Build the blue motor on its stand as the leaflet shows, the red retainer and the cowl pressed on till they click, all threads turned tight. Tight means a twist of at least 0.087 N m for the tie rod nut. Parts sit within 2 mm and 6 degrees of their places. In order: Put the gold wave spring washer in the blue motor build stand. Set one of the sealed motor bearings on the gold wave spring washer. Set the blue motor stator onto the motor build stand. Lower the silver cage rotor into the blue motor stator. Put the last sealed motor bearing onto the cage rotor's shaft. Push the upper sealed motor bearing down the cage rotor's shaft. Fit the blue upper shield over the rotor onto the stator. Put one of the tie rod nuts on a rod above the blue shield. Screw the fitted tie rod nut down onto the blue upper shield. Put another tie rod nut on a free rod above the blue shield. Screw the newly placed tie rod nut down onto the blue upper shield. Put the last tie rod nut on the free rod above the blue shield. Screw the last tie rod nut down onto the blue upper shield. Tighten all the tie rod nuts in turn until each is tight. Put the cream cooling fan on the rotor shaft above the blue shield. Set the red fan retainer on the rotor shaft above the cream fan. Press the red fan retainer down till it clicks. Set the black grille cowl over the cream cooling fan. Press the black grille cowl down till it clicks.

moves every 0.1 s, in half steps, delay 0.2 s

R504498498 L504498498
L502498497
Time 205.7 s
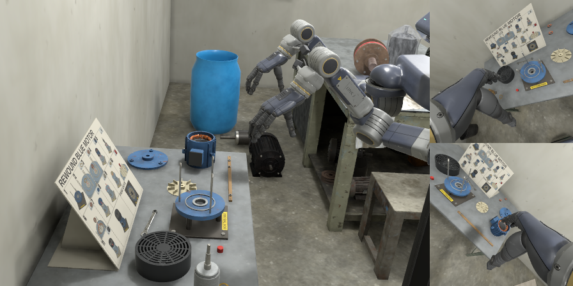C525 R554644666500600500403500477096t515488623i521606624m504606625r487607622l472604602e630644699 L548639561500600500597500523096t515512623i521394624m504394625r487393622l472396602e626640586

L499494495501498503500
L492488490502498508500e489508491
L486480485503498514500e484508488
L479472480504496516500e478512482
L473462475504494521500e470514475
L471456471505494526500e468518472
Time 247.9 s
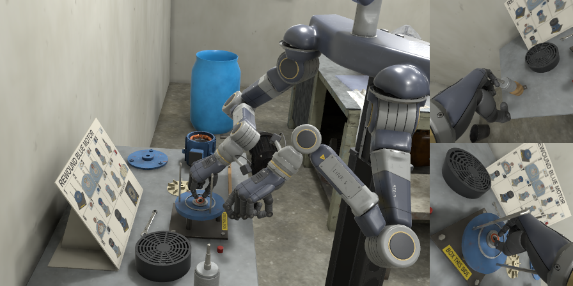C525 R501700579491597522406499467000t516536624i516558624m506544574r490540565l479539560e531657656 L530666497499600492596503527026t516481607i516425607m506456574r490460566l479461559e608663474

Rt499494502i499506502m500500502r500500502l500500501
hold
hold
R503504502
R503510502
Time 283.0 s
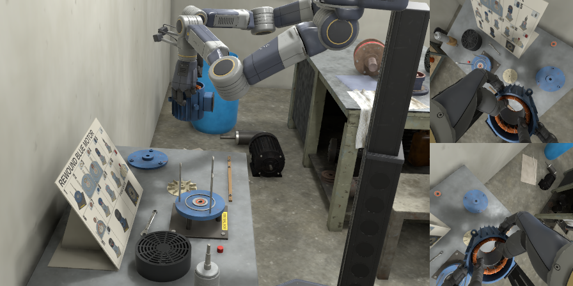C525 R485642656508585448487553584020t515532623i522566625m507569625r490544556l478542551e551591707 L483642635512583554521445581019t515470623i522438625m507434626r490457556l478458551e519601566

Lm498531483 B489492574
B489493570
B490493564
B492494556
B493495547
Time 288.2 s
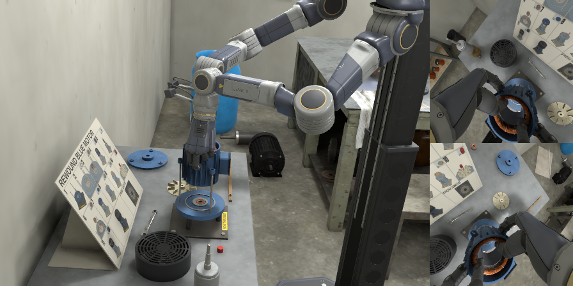C525 R498664590509584447481554582019t515533623i522566625m507569625r490544556l478542551e534603664 L498664568508587548518451585018t514469623i522438624m507434626r490457556l478458551e568606528

R503494507 L504496498
R503492507
L505490499
hold
R505492508 L505492499
R505504508 L505504499
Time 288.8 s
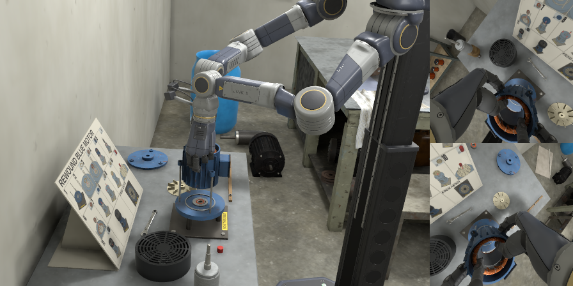C525 R498666589509584447481554582019t515533623i522566625m507569625r490544556l478542551e535604664 L498665568508587548518451585018t514469623i522438624m507434626r490457556l478458551e569607529

R505518508t505540478m498470483 L505518499
R505532508e507512500 L505532499e498510508
R503540507e508514498 L505540499e498508511
R505544508e511516497 L505544499e497512512
R505542508e509516496 L505542499e498510515
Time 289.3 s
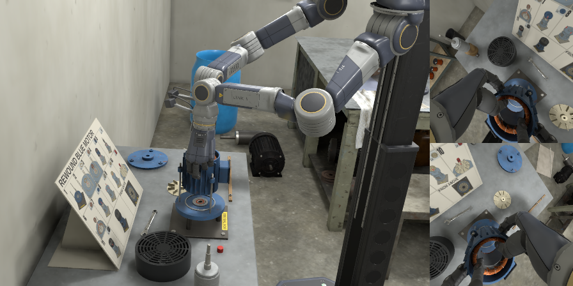C525 R498673590509584447481554582019t515533623i522566625m507569625r490544556l478542551e536606663 L498672568508587548518451585018t514469623i522438624m507434626r490457556l478458551e569608530

R505532508e509512496 L505534499e495510513
R505520508e507510497 L505522499e494506510
R505510508e504506500 L505510499e493504508
R503504507e502504501 L505504499e492502505
R503500507e501504503 L504500498e492500505
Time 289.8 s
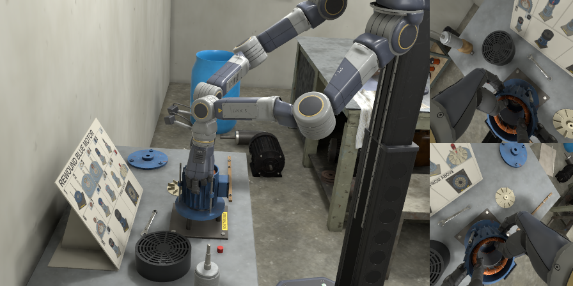C525 R499684590509584447481554582019t515533623i522566625m507569625r490544556l478542551e539609661 L498684569508587549518451585018t514469623i522438624m507434626r490457556l478458551e570611533

R505498508e501504503 L505500499e492500505
R505496508e500502504 Le493496500
Re499504506
hold
hold
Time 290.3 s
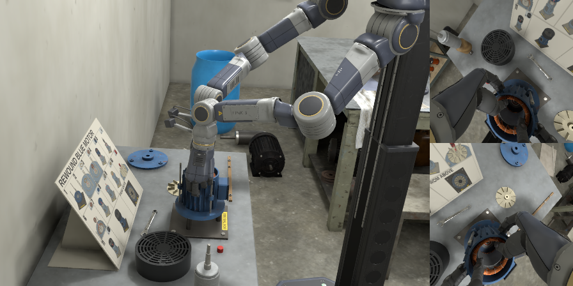C525 R499686590508584447481554582020t515532623i522565625m507568625r490544556l478542551e539609660 L498685568508587548518451585018t514469623i522438624m506435626r490457556l478458551e570612534

R504506505t502523491i500488496m498484493 L504502500t503477492i500511497m499517493
Rt500501500i500500501m500499500 L504504500t501500500i500500501m500501500
Rt500499500i500502501m500502501 Lt500501500i500498500m500498500
Rt500498499i500504500m500504500 Lt500502500i500497500m500496500
Rt500498499i500504499m500505500 Lt500502500i500496500m500495500
Rt500491500i500509500m500510500r500499502l500499501 Lt500507500i500490501m500491500r500501502l500501501
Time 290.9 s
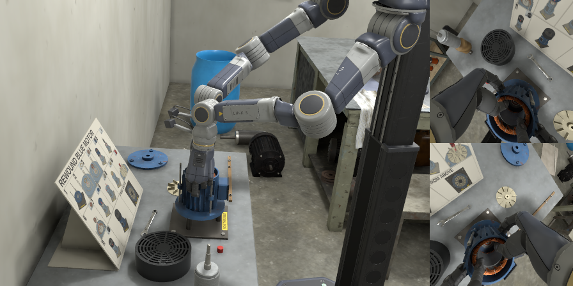C525 R498686590508583445481555581023t515529624i522566625m507568625r490544556l478542551e539609660 L498686568508587549518450585021t514472624i522438625m507434626r490457556l478458551e570612534

Rt500488501i501511501m500510501r500498506l501497503 Lt501511500i501485500m500489499r500502504l500500503
Rt500491501i501511500m499507500r500499504l501498505 Lt501508500i502485500r500501503l500501504
R504500505t500496501i501505500m499499500r500498506 L505496503i502491500m500498500r500501506l500501503
R503502507i501498500m499496500r500499504l500500502 L505496503i501501500l501502505
Rm500496500r500498503l500500502 Lr500501505
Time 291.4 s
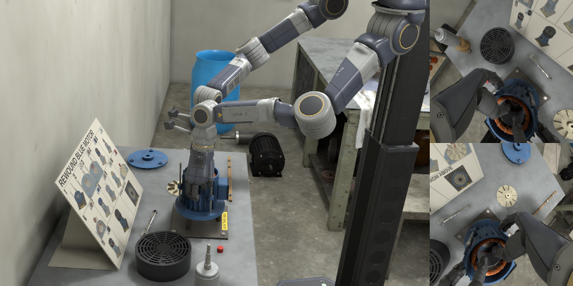C525 R499686590509582444481557580045t515519624i523578625m507580625r490542560l478539554e540610661 L498686568509586550517449584044t514481624i523423625m507423625r490459559l478459554e570612534

Ri500496500r500500502 Li500504500l501501503
Rr500500502l501500502 Lt500499501m500501500r500500502l500500502
Ll500500501
R503486502l501500502 L503488502
R503468502 L503470502
R502446501 L502446501
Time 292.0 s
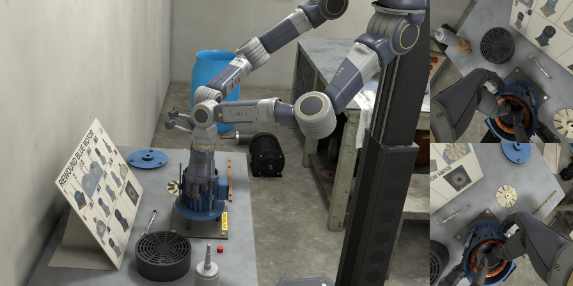C525 R499687590509582444481557580043t515518625i524575625m506576625r490540565l479539558e540611661 L498686569509586550517449584043t515482624i524424625m507424625r490460566l478461559e570612534

R502424501l500500501e478474513 L502422501
R502414501e476470513 L502414501
R503420502e480474509 L503420502
R504442500 L503440499
R502472501 L502472501
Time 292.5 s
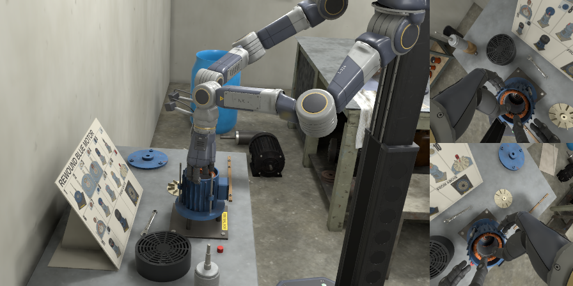C525 R499674590509582444481557580043t515518625i524575625m506576625r490540566l479539559e536606665 L498673569508586550517449584042t515481625i524424625m507425625r490460566l478461559e569608530

hold
hold
hold
hold
R502498501
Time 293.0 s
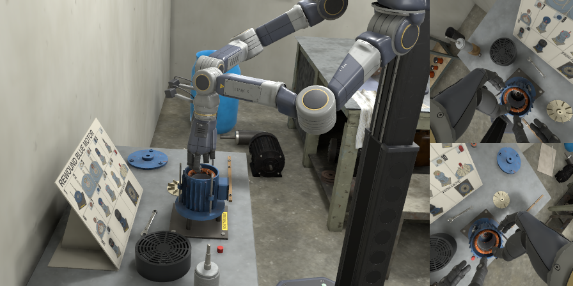C525 R499664590509582444481557580043t515518625i524575625m506576625r490540566l478539560e534604666 L498663569509586550517449584042t515481625i524424625m507425625r490460566l478461559e569606528

R500498500 L502498501
hold
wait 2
R499490521 L502498480495500504500t500509500i500492500m500492500
R496482542500498500500 L503496455493500508500t500517500i500484500m500483500e514494476
R488484563500488500500 L505496433491498511500t500519500i500482500m500481500e526494464
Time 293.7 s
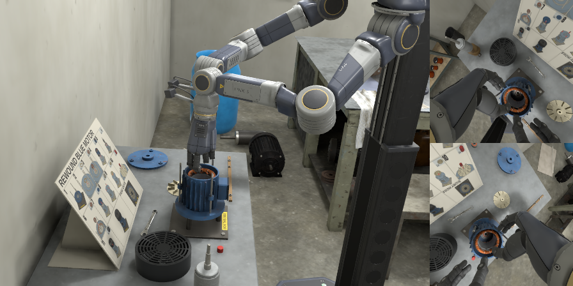C525 R499664590509582444481557580043t515518625i524575625m506576625r490540566l478539560e534604666 L498663569509586550517449584042t515481625i524424625m507425625r490460566l478461559e569606528

R482490578500480500500 L505496417488498512500e534498462
R483496587500484500500 L506496408488498512500e539500463
R489496589500492500500 L507494406490498513500e540498464
R506478580 L510494406489498510500e542498465
R523460567500502500500 L513494405489498510500e542498469
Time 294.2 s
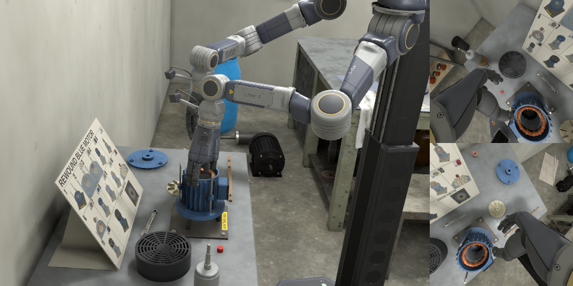C525 R495661608515582445473557578043t515518625i524575625m506576625r490540566l478539560e536604681 L498663549500590543521458589081t515501625i524405625m507405626r490460566l478461559e577606519

R526460550 L514496403488498512500e544498470
R520468533 L514496403491498511500e543498475
R510482518 L514496403491498511500e542498476
L516496403488498512500e543496479
L518496404488500512500e544498482
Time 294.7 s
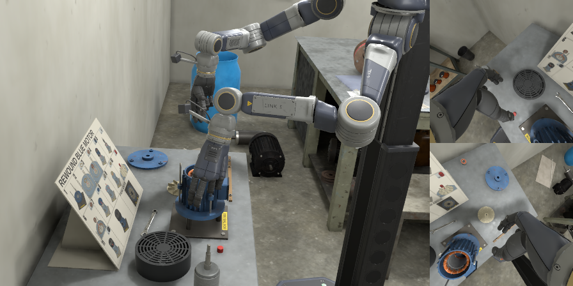C525 R498653624515582445473557578043t515518625i524575625m506576625r490540566l478539560e540605696 L501662522489593534523469592082t515502625i524405625m507405626r490460566l478461559e590605510

L519496406488500512500e541500485
L520500407486500515500e545504487
L523502411484500519500e549508492
L522510425481500524500e550518502
L518516446480500525500
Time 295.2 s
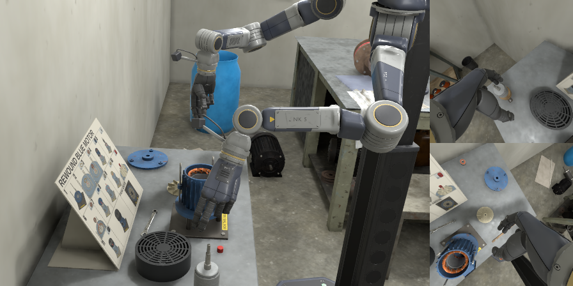C525 R498652625515582445473557578043t515518625i524575625m506576625r490540566l478539560e540605696 L505661495478595524526482595082t515502625i524405625m507405626r490460566l478461559e603605505

L511520474485500517500
L503522495493500508500
R501498503 L501518503496500502500
L502510504
L502504504
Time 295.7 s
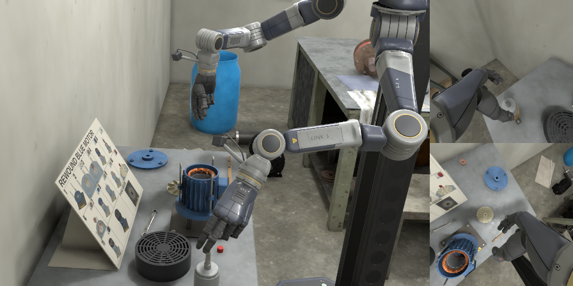C525 R499652624515582445473557578043t515518625i524575625m506576625r490540566l478539560e540604696 L508666481463592511527499596082t515502625i524405625m507404626r490460566l478461559e613611507

hold
hold
hold
hold
hold
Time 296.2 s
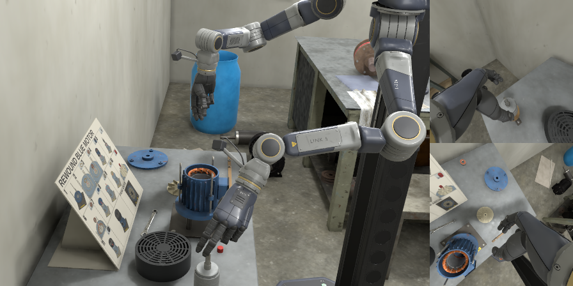C525 R498652625515582445473557578043t515518625i524575625m506576625r490540566l478539560e540604696 L508668481463592510527500596082t515502625i524405625m507404626r490460566l478461559e613612508

L501498503
L501496503
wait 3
L502526501t500497500i500504500m500504500
L502556501e490514513
R502500501 L503578502t500497500i500503500e484520519
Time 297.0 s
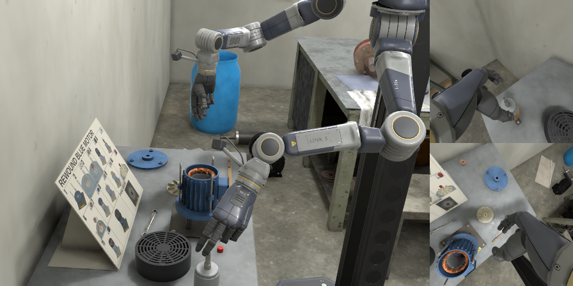C525 R498652625515582445473557578043t515518625i524575625m506576625r490540566l478539560e540604696 L508668481463592510527500596082t515502625i524405625m507404626r490460566l478461559e613612508

L504588500t500497500i500503500e481524524
L503580502t501487500i499507500m500507499r500500498l500500498e477522523
L503560502t500498500i500502500m500502500r500501500l501500500e480514518
L503532502t500502499i500498500m500499500r500500501
hold
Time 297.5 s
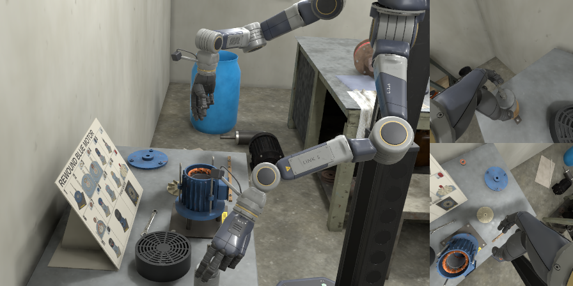C525 R498652624515582445473557578043t515518625i524575625m506576625r490540566l478539560e540605696 L508688481463592511528500596070t515496625i524411625m507410625r490460566l478461559e609617513

Li500497500l500500501
hold
L502498501t500494500i500505500m500504500
Lt500493500m500505500
L500500500t500493500i500505500
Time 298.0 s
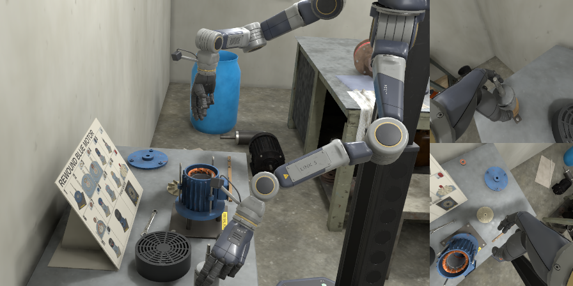C525 R498652624515582445473557578043t515518625i524575625m506576625r490540566l478539560e540604696 L508692481463592510527500596073t515497624i524409625m507409625r490460566l479461560e608618515

Lt500494500i500505500m500505500
Lt500495500i500505500m500505500
Lt500500501i500505500m500505500
Li500505500m500505500
Li500505500m500505500
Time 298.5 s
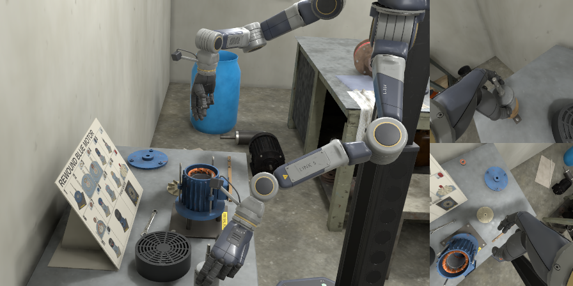C525 R498652625515582445473557578043t515518625i524575625m506576625r490540566l478539560e540604696 L508693481463592510528500596058t515490624i524418625m507417625r490460566l479461560e607618515

Li500501500m500501500
Lt501480498i499507499m499507498r500500498l500500499
Lt503462492i499515498m499515496r500500497l500500497
Lt504450484i498523495m499522493l501500497
Lt504453485r500500497
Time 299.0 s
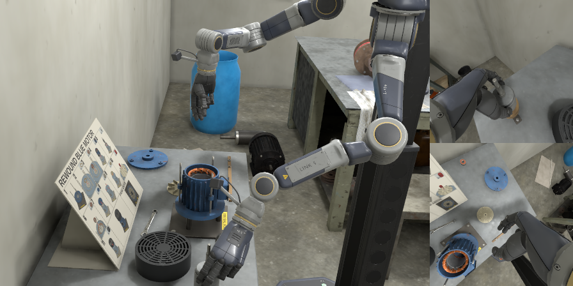C525 R498652624515582445473557578043t515518625i524575625m506576625r490540566l478539560e540604696 L508693481463592510527500596054t515490625i524421625m506420625r490460566l479461559e607618515

Lt504452483i498526494m500525492r500500497l501499497
hold
Lr500500497
Lr500500497l500500498
hold
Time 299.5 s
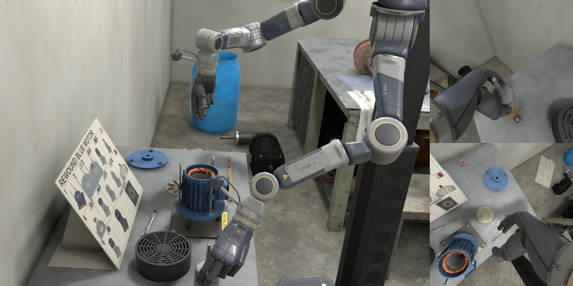C525 R498652624515582445473557578043t515518625i524575625m506576625r490540566l478539560e540604696 L508693481463592510527500596051t515488624i525422625m507420625r490460561l479460555e607618515

Lr500499497l500500498
hold
L503498499
Lr500499499l500499499
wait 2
Rt500511500i498489501m498487501r500497506l502499506 Lr499499499l500499499
Rr500502511l500502510
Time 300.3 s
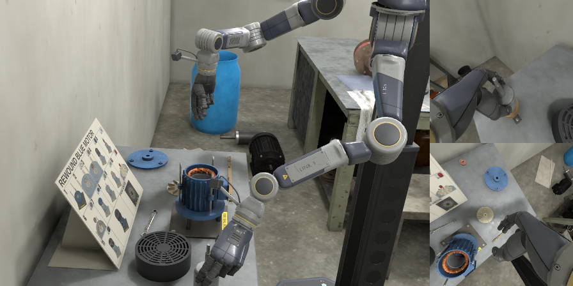C525 R498652625515582445473557578043t515518625i524575625m506576625r490540566l478539560e540604696 L507693481463592510528500596051t515488624i525422625m507421625r490458557l478459552e607618515

Ri498489500m498489500r499503511l499502510
Ri499494499r499504512l498503510
Rr499506512l498505510
Rr499507511l499506510
Rr499509511l499507509
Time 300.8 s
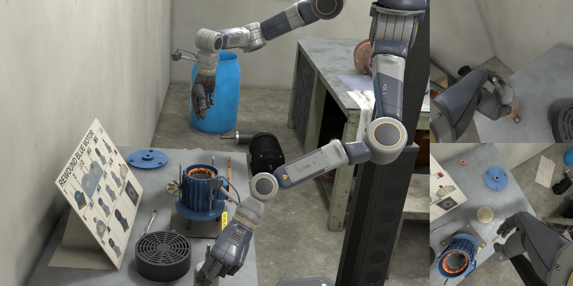C525 R498652625515582445473557578019t515528625i521563626m504563626r489542581l478541573e540605696 L508693481463592510528500596051t515488624i525422625m507421625r490458556l478458551e607618515

Rr500510511l499509509
Rr500511510l498509508
Rr499512509l499511508
Rr499514508l499512507
Rr499515507l499513506
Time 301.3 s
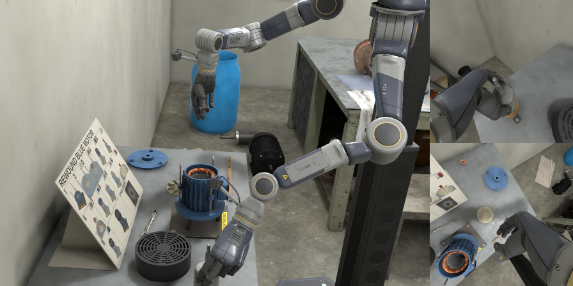C525 R498652625515582445473557578018t515529625i521562625m504563626r488555597l476552586e540605696 L508693481463592510528500596051t515488624i525422625m507421625r490458556l478458551e607618515

Rr499516506l499513504 L504494500
Rr499517504l498514503 L504480500
Rr499517503l498514502 L503460499
Rr499518501l497515501 L500430500
Rr499518500l497515499 L500408504500502504500e518476474
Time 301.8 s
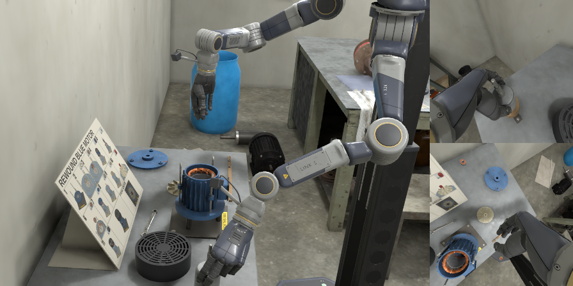C525 R498652624515582445473557578018t515529625i521562625m504563626r487578608l474571595e540605696 L508692481464593511527500596051t514488624i525422625m507420625r490458556l478458551e608618514

Rr499517499l497515498 L498394527498510503500e516472473
Rr499513500l497512498 L493402551499518502500e511476478
Rr500509500l498509499 L484422574499522502500e499482486
R501500503500498500500r500507501l499506500 L480438584500522500500e490486489
R496500500500488507500r500507500l499505500 L481442586500522500500e485488491
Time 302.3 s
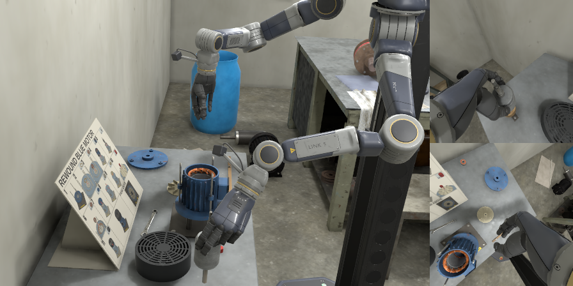C525 R498652624515582445473556578019t515529625i521562625m504563626r485606609l469595595e541604696 L507672488464592514535500594051t511488624i525423625m507420626r490458556l478458551e613614510

R490500497499476513500r499507500l499505500 L484446586499520502500e484488492
R487500495496464519500r499507500l499505500 L488448586501520503500e481488493
R485500494496454523500r499506500l499505500 L490446587502522501500e476486493
R486500492493450524500r500506500l499505499 L491448590500524500500e472484493
R487502490490448524500r500507499l499506498 L491448590499524502500t509451483r500499500e469484493
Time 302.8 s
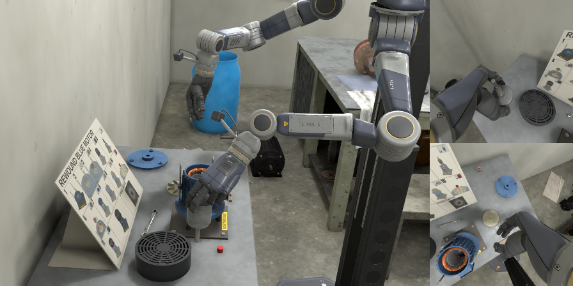C525 R495653622518584448451553569019t515529625i521562625m504563626r484618609l467604595e540604697 L501660511467592521553500585051t511488624i525423625m507420626r490458556l478458551e611611508

R487504490486450524500r500507499l498506498 L493450589500524500500e468484495
R488504488484450523500r499507498l499505498 L496450589500524500500e465482496
R492504486479450523500r499507498l498505498 L498452590502526501500e463480496
R496504484475452522500r499507497l499505498 L499454591502528501500e462480498
R498506480468458523500r500507497l499505497 L501454589500528500500e459480499
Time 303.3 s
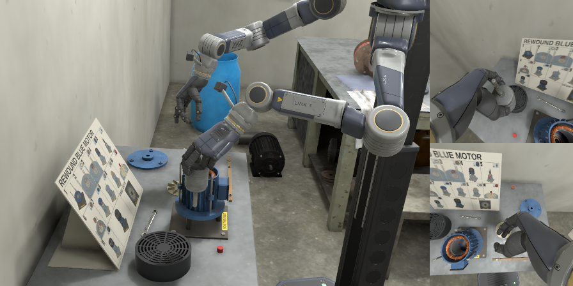C525 R491654618525582449415544529019t515529625i521562625m504563626r484628608l465613592e544604703 L498649535473592527571500570051t512488624i525423625m507420626r490457556l478458551e604608507

R503510476462462521500r500507496l499505497 L502456590500528500500e458480500
R506514474455470520500r500506496l498505496 L507458590500530500500e459480503
R507516472451478520500r499506495l498505496 L510462592500532500500e460480504
R510522471449484516500r499506495 L514468590501532503500e461482507
R510530471448486513500 L517478585502530501500e465486507
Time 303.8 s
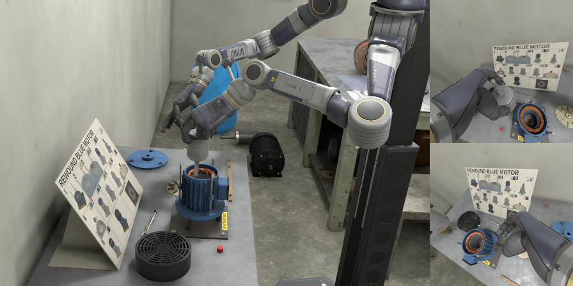C525 R491657611531567432405527484019t515529625i521562625m504563626r483640602l462622587e555613707 L498640560482592534588500548051t512488624i525422625m507420626r490457556l478458551e594604507

R508536467447486510500r500502498 L518500564500524500500e475496511
R509540466448488509500 L513520540500516500500e491508511
R508538467456494507500l500500499 L509530517e501514510
R505530473467498504500 L505524503e504512505
R505516484481500500500 L505514499e503508502
